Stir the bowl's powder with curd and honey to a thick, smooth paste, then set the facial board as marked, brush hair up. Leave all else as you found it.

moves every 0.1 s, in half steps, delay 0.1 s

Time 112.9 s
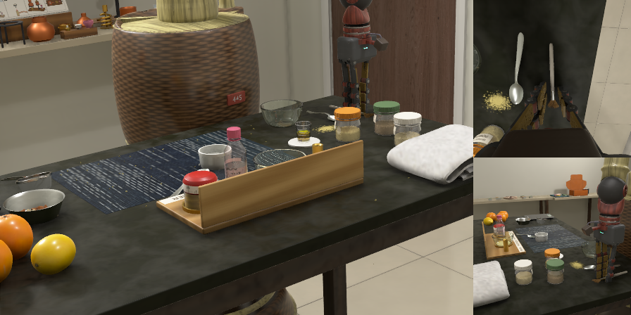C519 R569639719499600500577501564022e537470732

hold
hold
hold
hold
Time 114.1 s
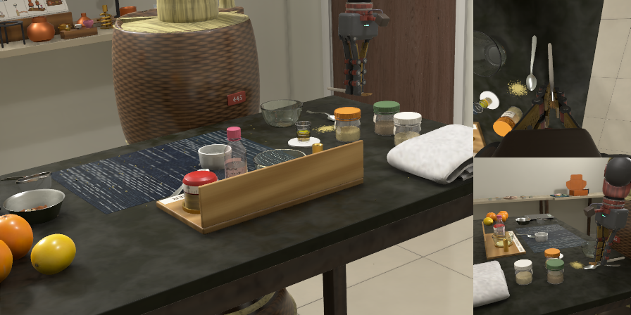C519 R568623715491599487578515560007e530460739

R479430426462514507500
R472440409461516498500
R467448399461516490500
R462456396462516486500
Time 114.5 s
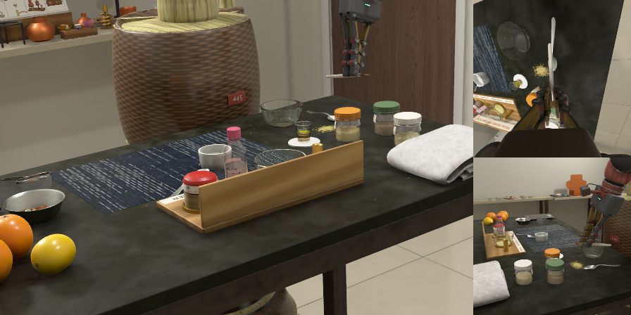C519 R565610701484592464582532547007e523455742

R464458396461516484500
R465460399461514484500
R464464403459512483500
R463466404459510483500
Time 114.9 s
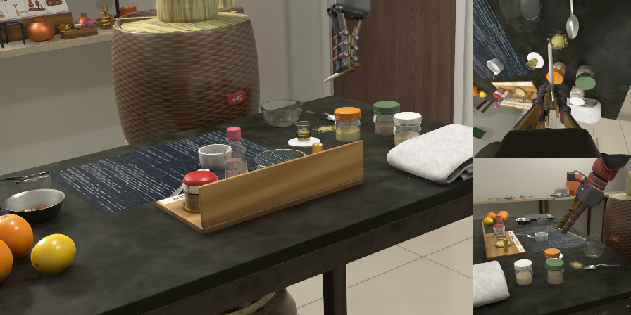C519 R558602680489582444590532529007e515455740

R464468407462508482500
R464472409462506482500
R464474409462504482500
R465478411459502483500
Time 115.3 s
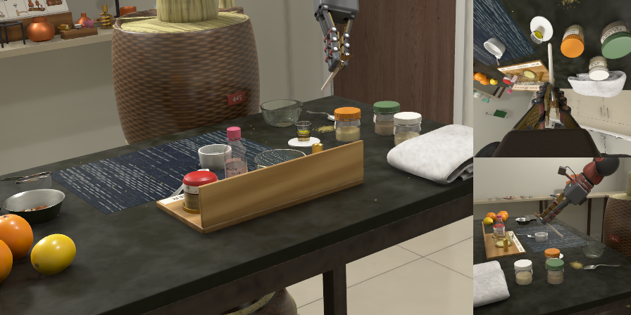C519 R551596659496564423596525515007e507461737

R466480414459500483500
R465486418462498482500
R465488418462498482500
R463490417462498482500
